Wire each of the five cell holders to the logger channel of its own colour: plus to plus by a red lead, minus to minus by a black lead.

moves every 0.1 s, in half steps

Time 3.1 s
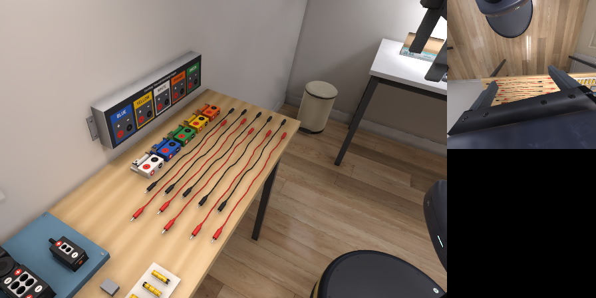C542 R589550366500600500474500404110e672502355

R502500501
B502502499
B509505496
B518511492
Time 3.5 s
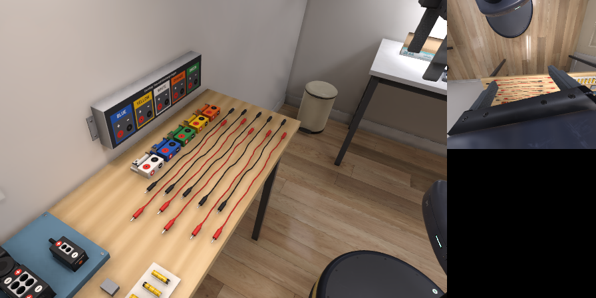C542 R587550366500600500473500404110e670502354

B526516488
B533521485
R497500501 B540525481
B547528478
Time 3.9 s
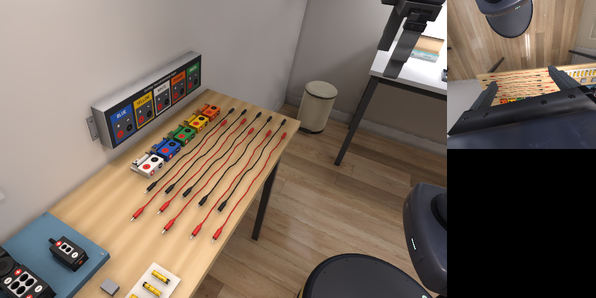C542 R570550366500600500468500405110e654502351

B552531476
B554532476
B556534474
B557534474
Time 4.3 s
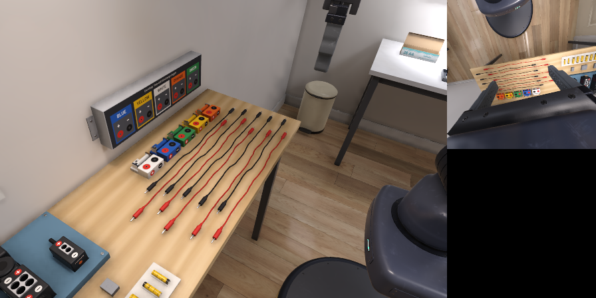C542 R544550368500600500461500408110e628502346

B557534474
B555533475
B552531476
B546528478
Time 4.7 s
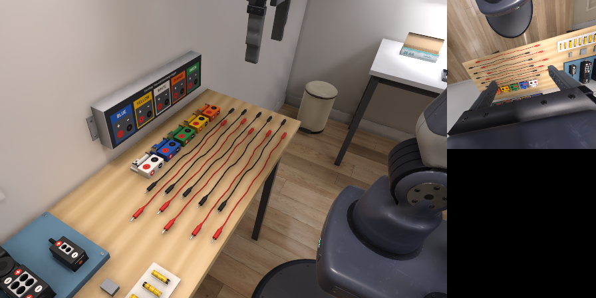C542 R518551372500600499454500411110e600502344

B541525481
B534521484
B526516488
B518511491
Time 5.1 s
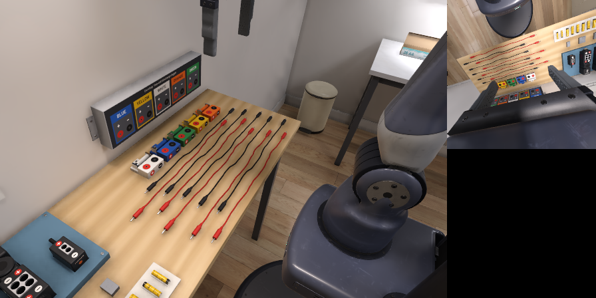C542 R504551375501600499450500413110e582502344

B510506495
hold
hold
hold
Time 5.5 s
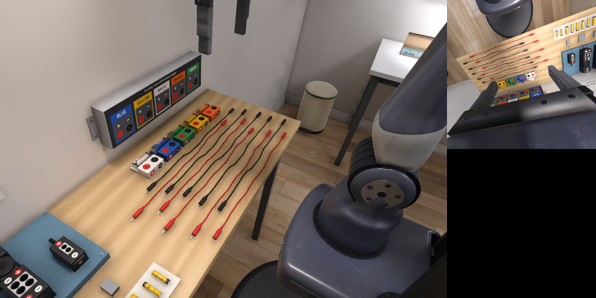C542 R503550376500600499449500414110e580502344

hold
hold
R502502501
R502512501e500512500
R502524501e500528500
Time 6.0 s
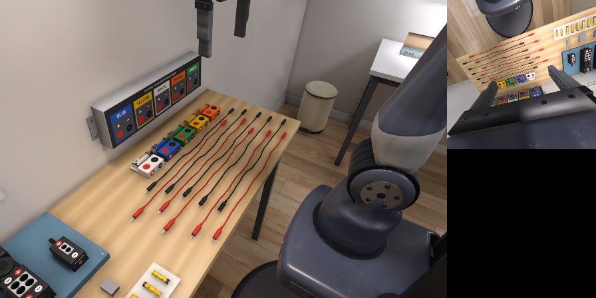C542 R503553376500600499449500414110e580503344

R500536500e500540500
R500546500e500542500
R502552501e500540500
R502546501e500540500
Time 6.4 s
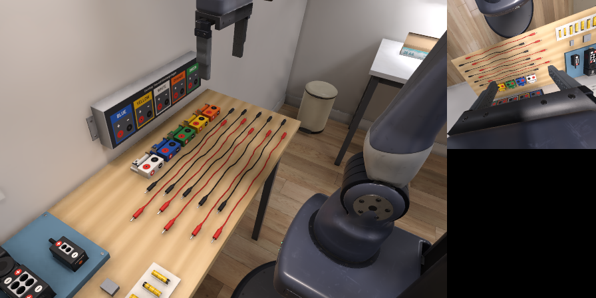C542 R503563376500600499449500414110e580512344

R502540501e500540500
R502538501e500540500
R502540501e500540500
R500540500e500540500
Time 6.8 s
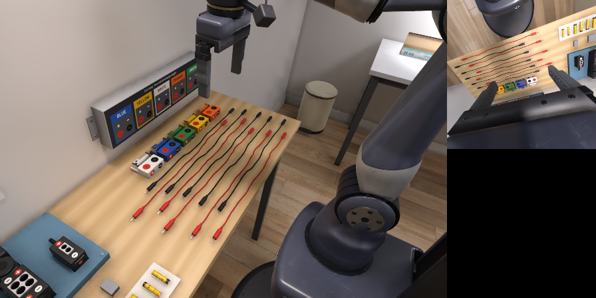C542 R503572376500600499449500414110e580521343

R500538500e500540500
R502536501e500540500
R502540501e500540500
R500540500e500540500
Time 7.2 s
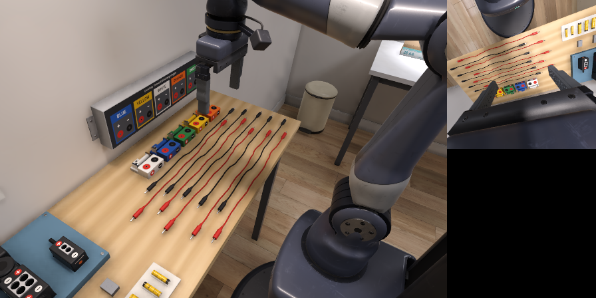C542 R503581376500600499449500414110e580530343

R500538500e500540500
R502534501e500542500
R502522501e497536501
Re497518501
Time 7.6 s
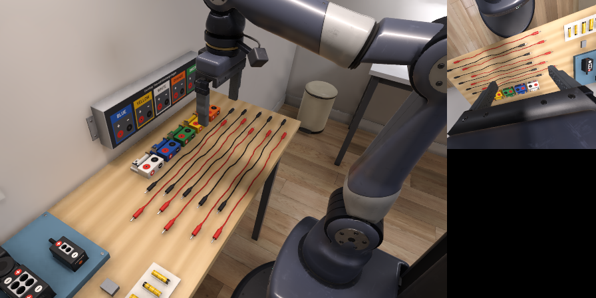C542 R502587376500600499449500414110e580538344

hold
hold
R502502501
hold
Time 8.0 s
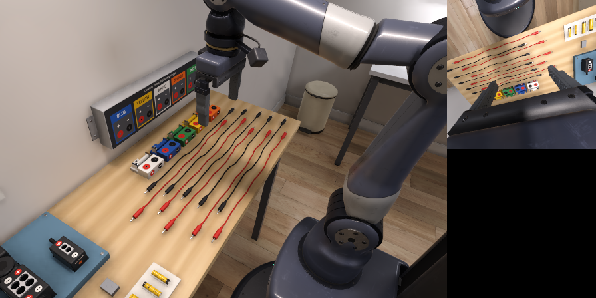C542 R503587376500600499449500414110e580539344

R501502503500500500460
R506506510501496498460
R513514519501490494460
R521522528503484490460
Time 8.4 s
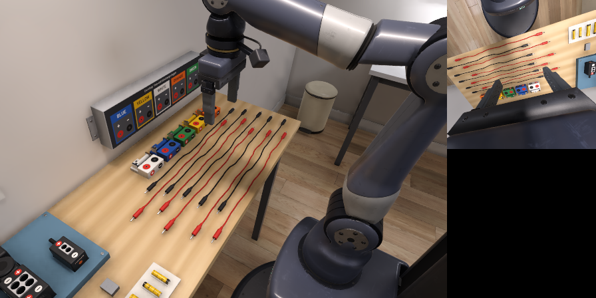C542 R504589379503600500454502411085e579539344

R526528540504478489460
R531534547503474486460
R534540554505470482460
R536542555505468482468
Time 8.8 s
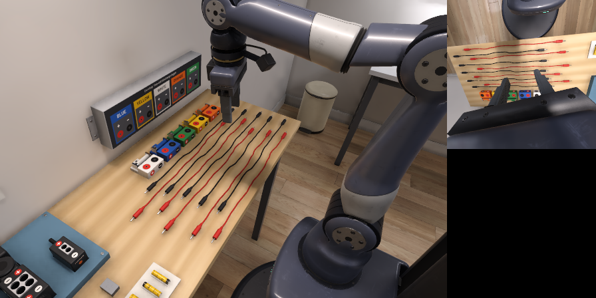C542 R511597389514599505474509404049e577539345

R538540556505470482500
R537540557505470482500
R536540555505470482500
R536540555505468482500
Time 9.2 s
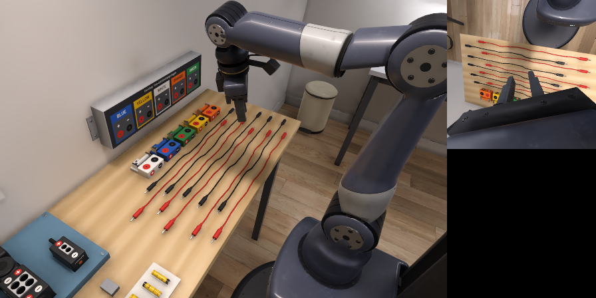C542 R519606401525596513498514401030e575539347

R538540556505468482500
R538540556507468483500
R536540555507470483500
R536540555505470482500
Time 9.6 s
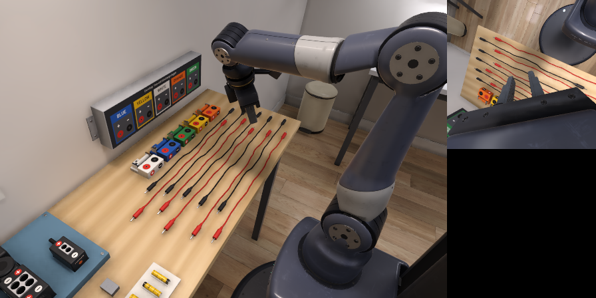C542 R527615413533592524524516404030e573539349

R535540556505470482500
R536540555505468482500
R534538554504468484500
R536540555506470485500
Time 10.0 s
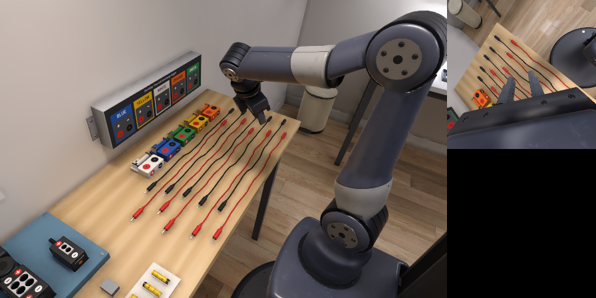C542 R535624426537586535548515413030e570540353

R536540555507470483500
R536540555505468482500
R534538554505470482500
R536540555505470482500
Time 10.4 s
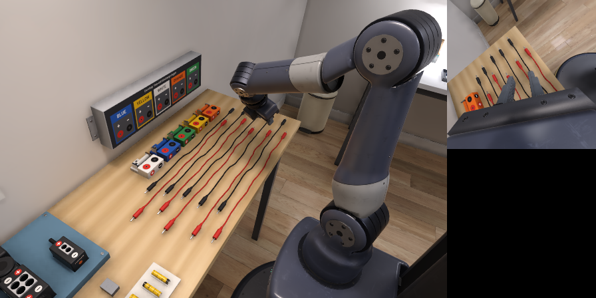C542 R542633438539579547568510428030e568540357

R534542554506468485500
R533546551506468485500
R533546548505470482500
R525544537506474485500
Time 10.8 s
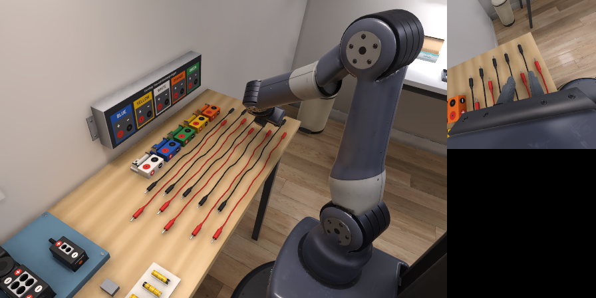C542 R550643449536573558584502446030e565542364

R518540526504480489500
R508532514503488495500
R503526504
R501518498
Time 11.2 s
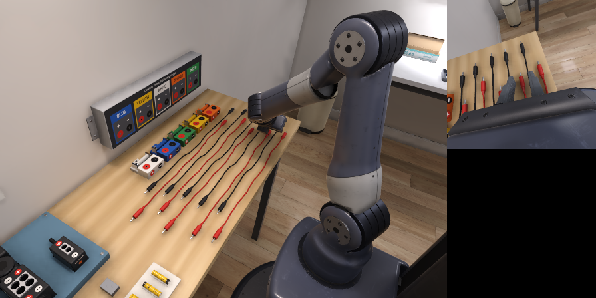C542 R551650451534571562588500452030e563544369

R500508500500500500500
R500502500
R500502500
hold
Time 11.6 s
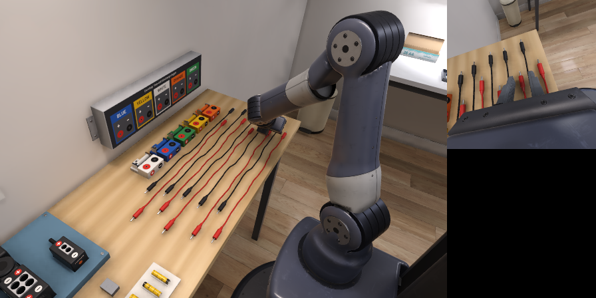C542 R551651452534571562588500452030e562545370

hold
hold
R498510503500500500487
R493520508
R494524506
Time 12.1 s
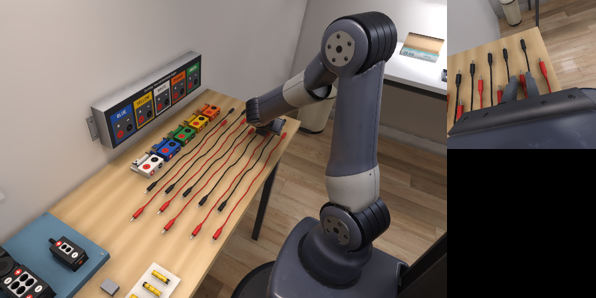C542 R550654453534571562588500452017e561546373

R499520502
R500516500
R500512500
hold
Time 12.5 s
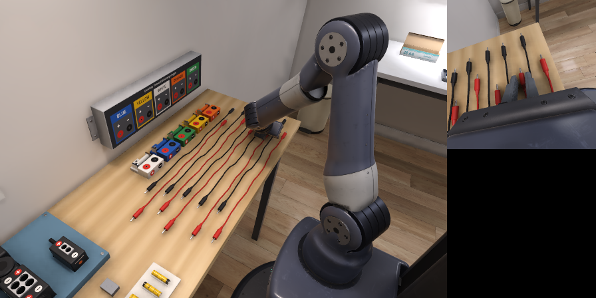C542 R550657453534570562588500452017e559547375

R501506498
R501508498497500501482
hold
R500506500
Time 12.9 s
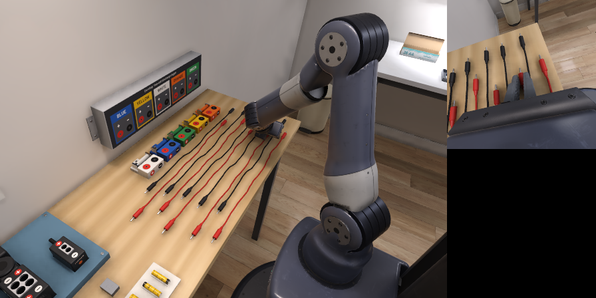C542 R551657452535570562588499452010e559547375

hold
R497504501
R497492501498500503500
R494478499496502507500
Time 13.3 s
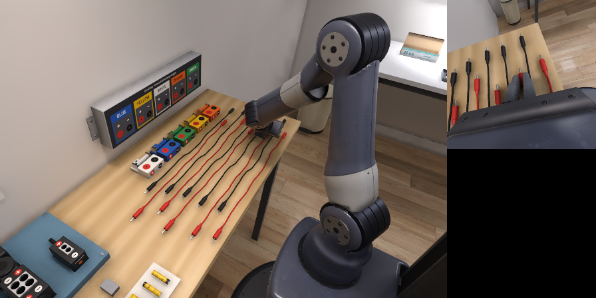C542 R550656452534572561588500452010e559547375

R481464489490506513500
R463460477483508518500
R443466466478508522500
R431478459477510524500
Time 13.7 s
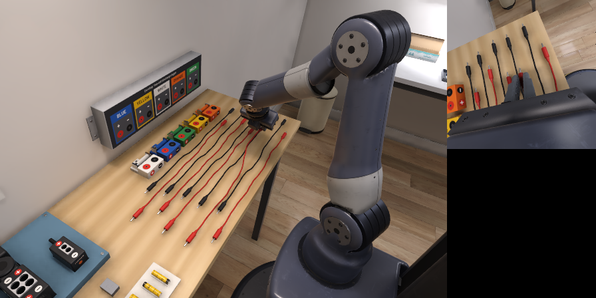C542 R540648447526583549584506446010e563544368

R426486456476510526500
R425488453474510527500
R423490452474512527500
R423492452474512527500
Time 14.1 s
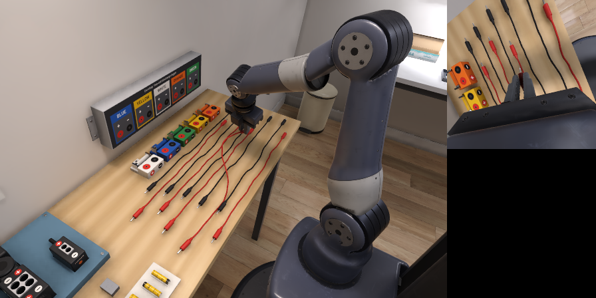C542 R523646436512594531578510438010e562543365

R423492452474510527500
R425492453475510527500
R425492453475512527500
R424490455474512527500
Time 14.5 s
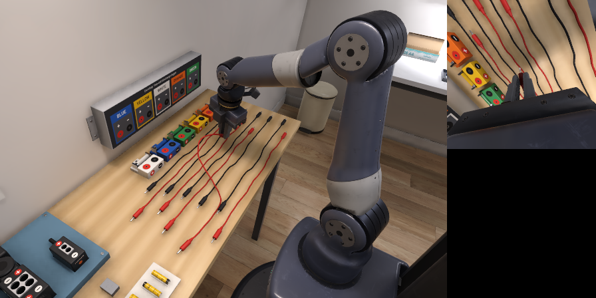C542 R506644426494599512570513430010e561543365

R426490456474512527500
R425492453474512527500
R425492453475510527500
R425492453475510527500
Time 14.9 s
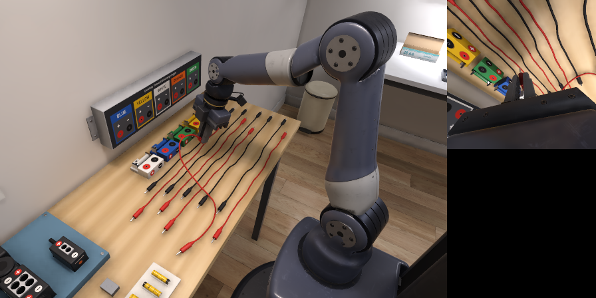C542 R489641416474597495561512422010e558544367

R425492453474512527500
R425492453474512527500
R425492453475512527500
R425492453476512526500
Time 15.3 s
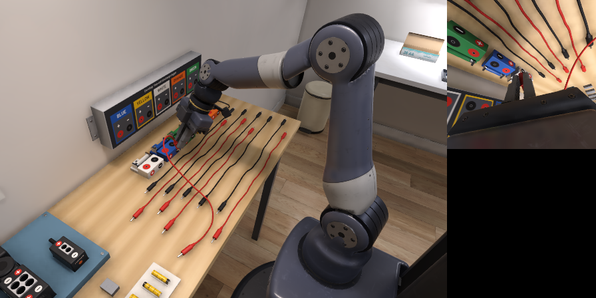C542 R473639406455587481552508415010e554546368

R425494453474510527500
R428496457474510527500
R436502462478510522500
R452510471484508516500
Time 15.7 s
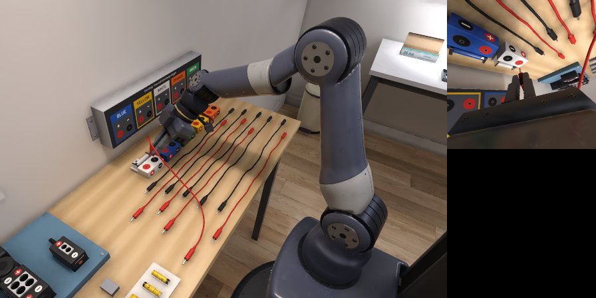C542 R457639397439574470545501411010e549548370

R472518480490506510500
R487520490
R497516496499500502500
R500510500
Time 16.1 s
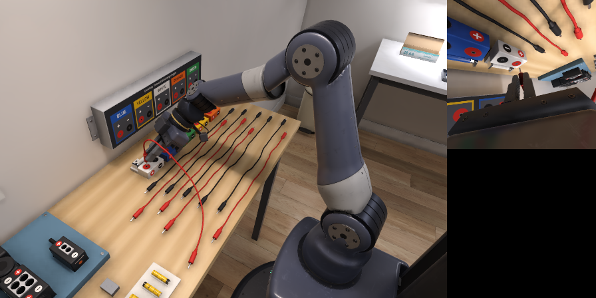C542 R454643395436571469544500410010e545550371

hold
R503500499
R503500499
hold
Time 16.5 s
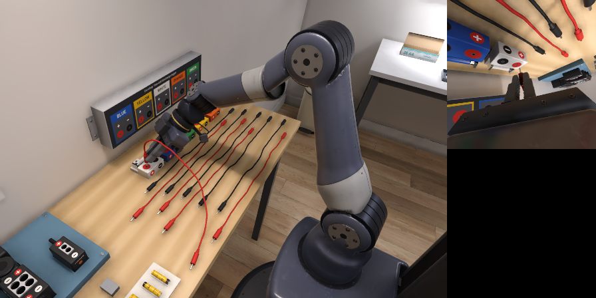C542 R454643395436571469544500410010e545551372

hold
hold
hold
R503498499
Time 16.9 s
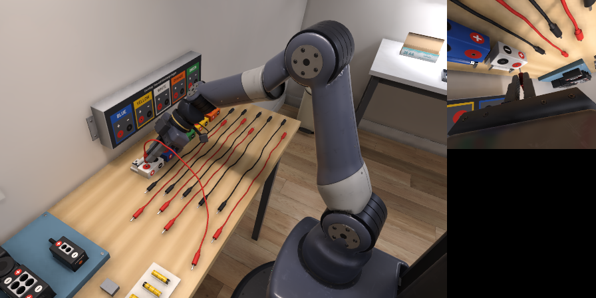C542 R455643395436571469544500410010e545551372

hold
hold
R502498501
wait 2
R498500503
R494504506
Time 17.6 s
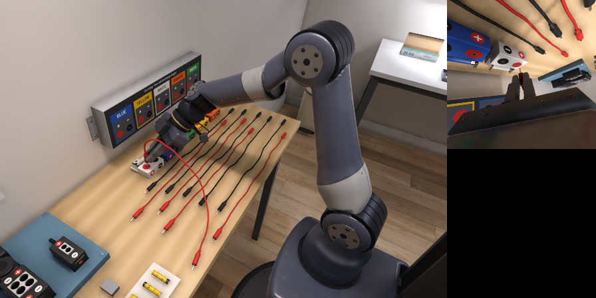C542 R454643395436571469544500410010e545551372

R495506504
R499508502
R500508500
R500510500
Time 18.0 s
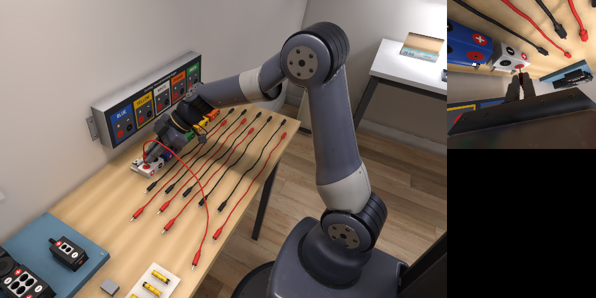C542 R453645396436571469544500410010e544552373

R503510499
R503512499
R500516500
R500518500
